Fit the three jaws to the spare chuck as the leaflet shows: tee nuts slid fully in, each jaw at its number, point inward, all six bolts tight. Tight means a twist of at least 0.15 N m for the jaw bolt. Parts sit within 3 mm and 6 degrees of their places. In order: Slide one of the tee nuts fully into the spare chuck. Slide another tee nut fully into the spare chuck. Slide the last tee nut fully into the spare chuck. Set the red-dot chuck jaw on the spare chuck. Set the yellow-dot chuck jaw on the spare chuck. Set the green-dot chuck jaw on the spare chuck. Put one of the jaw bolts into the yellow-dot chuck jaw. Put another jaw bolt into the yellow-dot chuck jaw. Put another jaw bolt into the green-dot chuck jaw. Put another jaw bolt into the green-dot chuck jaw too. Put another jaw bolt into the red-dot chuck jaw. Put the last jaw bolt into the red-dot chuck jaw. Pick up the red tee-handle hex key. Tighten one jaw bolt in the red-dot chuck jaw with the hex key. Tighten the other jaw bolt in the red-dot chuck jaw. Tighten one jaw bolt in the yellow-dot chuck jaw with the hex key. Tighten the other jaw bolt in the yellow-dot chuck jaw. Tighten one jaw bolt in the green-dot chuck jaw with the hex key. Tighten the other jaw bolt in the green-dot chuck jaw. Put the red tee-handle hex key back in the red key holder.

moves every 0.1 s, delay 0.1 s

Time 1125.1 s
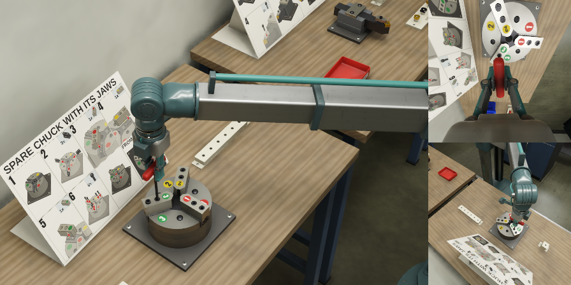C546 R462794509500600500573500431013e487739510

R500501500500576500500
R500501500500577500500
R500501500500577499500
R500501500500577500500
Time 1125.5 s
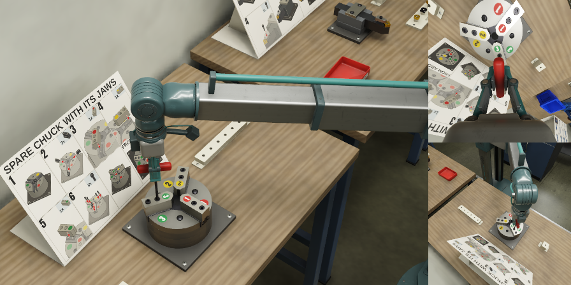C546 R462794509500600500503500400013e487740510

R500501500500577500500
R500501500500577500500
R500501500500577500500
R500501500500577500500
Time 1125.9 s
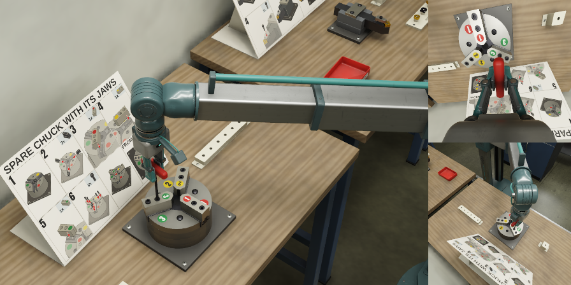C546 R462794508500600500417500444013e487740510

R500501500500577500500
R500501500500577500500
R500501500500577500500
R500501500500577500500
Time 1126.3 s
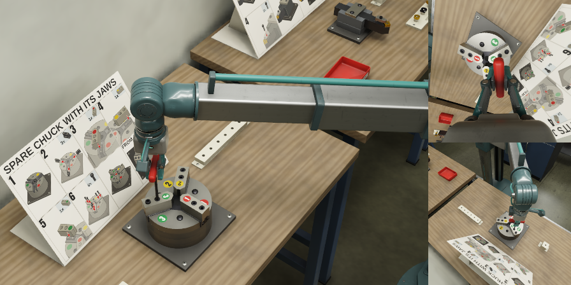C546 R462794508500600500405500530013e487740510

R500501500500577500500
R500501500500573500500
R500501500500553500500
hold
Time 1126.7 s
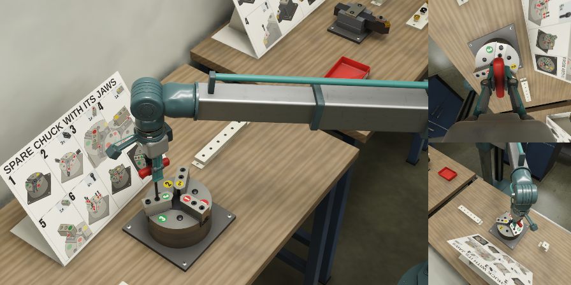C546 R462794508500600500452500588013e487740510

R500501500500512500500
hold
hold
hold
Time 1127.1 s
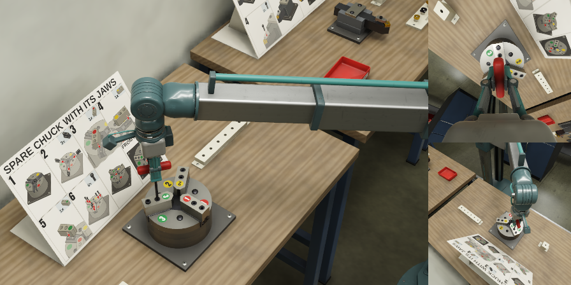C546 R462794508500600500474500597013e487740510

R500501500500494500500
R500500500500487500500
R500497500500487500500
R500493500
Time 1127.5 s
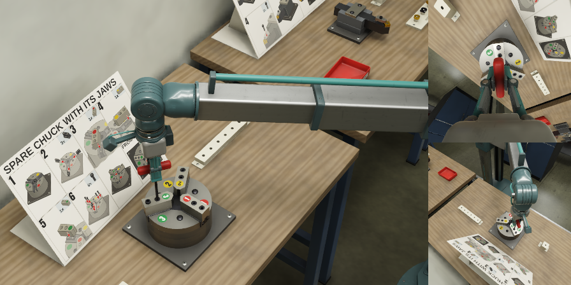C546 R462794508500600500467500594013e487740510

R500489500
R500487500500495500500
R500489500500475500500
R500493500500453500500
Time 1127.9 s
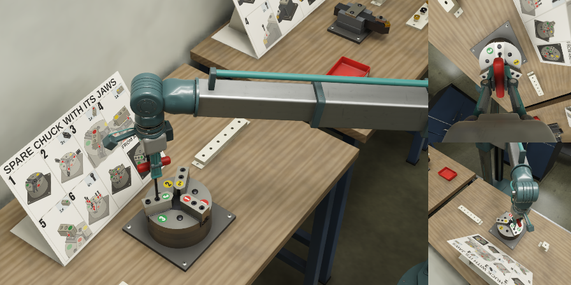C546 R462790508500600500456500590013e487736510

R500495500500436500500
R500496500500430500500
R499496500500428500500
R499496500500427500500
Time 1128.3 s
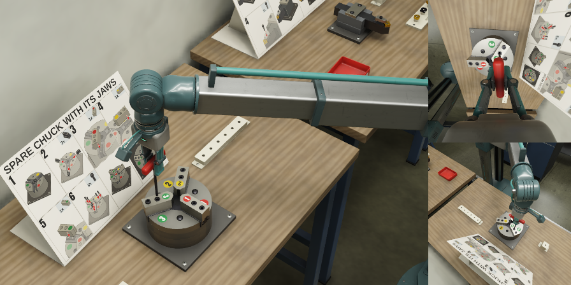C546 R462788508500600500410500543013e487735510

R499496499500426500500
R499496499500426500500
R498496499500426500500
R498497499500427500500
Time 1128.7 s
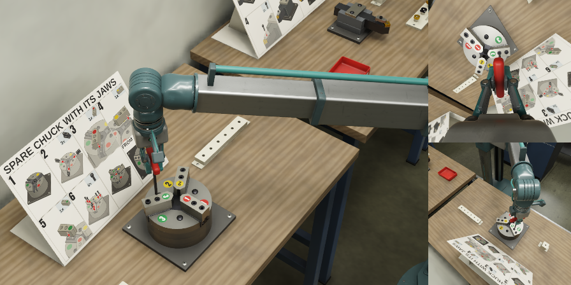C546 R462787508500600500413500450013e486733510

R497497499500427500500
R497498499500427500500
R497498499500426500500
R497498499500426500500
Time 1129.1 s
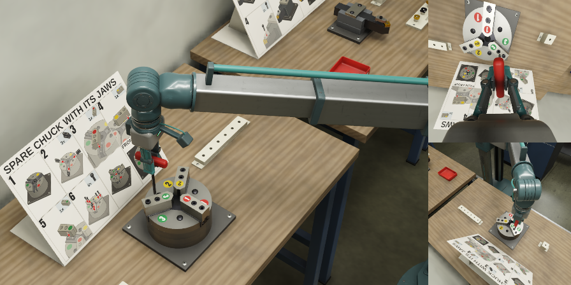C546 R461786508500600500481500402013e485733510

R497498498500426500500
R497498498500427500500
R496499498500427500500
R496499499500426500500
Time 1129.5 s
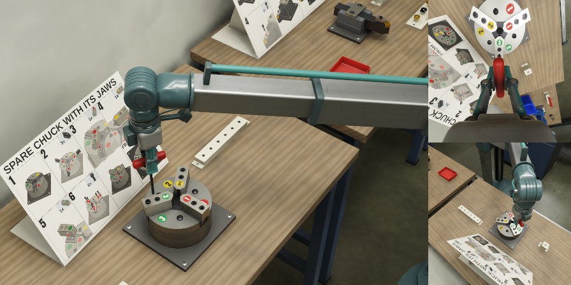C546 R460786507500600500562500422013e484732509

R496499499500426500500
R497499499500426500500
R497499498500427500500
R497500498500427500500
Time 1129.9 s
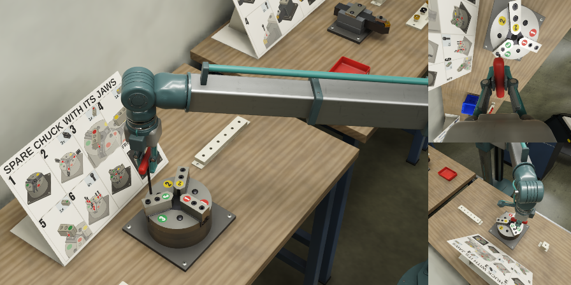C546 R458785507500600500600500496013e483732509

R496500498500426500500
R496500499500426500500
R496500499500426500500
R497500499499430500500
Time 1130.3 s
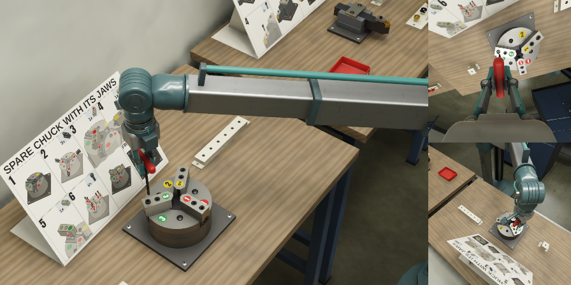C546 R457786506500600500568499574013e482732508

R498500499499450500500
hold
hold
hold
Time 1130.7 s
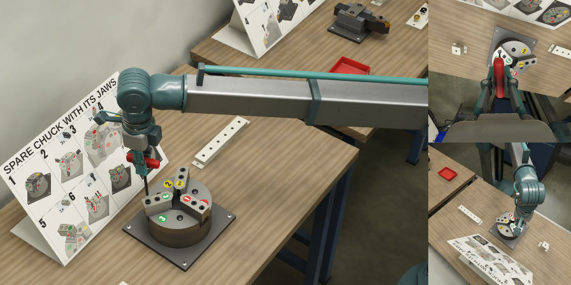C546 R457786506500600500531500595013e481732508

hold
hold
R500510500
R500518500500499500500
R500520500
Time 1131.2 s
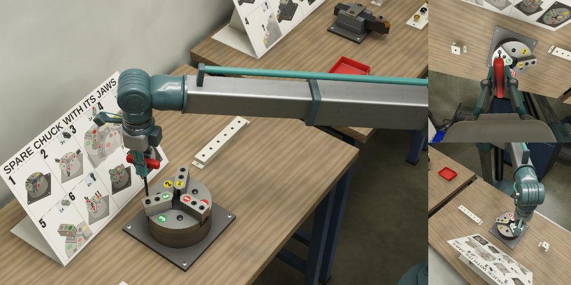C546 R457788506500600500530500595013e481734508

R500514500
R500508500
R500504500500501500500
R500502500500504500500
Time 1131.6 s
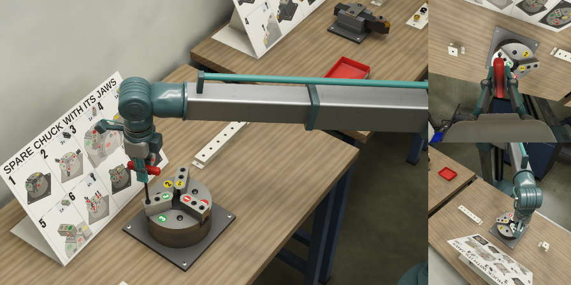C546 R456792506500600500530500596013e481738508

R500501500500511500500
R500500500501531500500
R500500500501551500500
R500500500500566500500
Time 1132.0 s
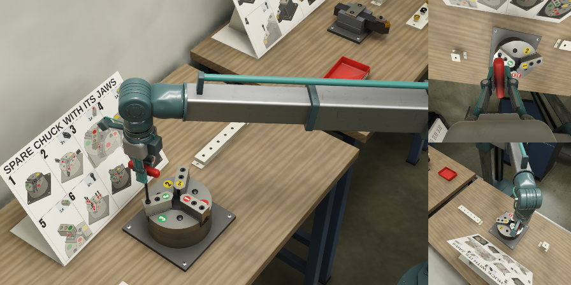C546 R456792506500600500557500582013e481738508

R500500500500571500500
R500500500500573500500
R500500500501574500500
R500500500501574500500
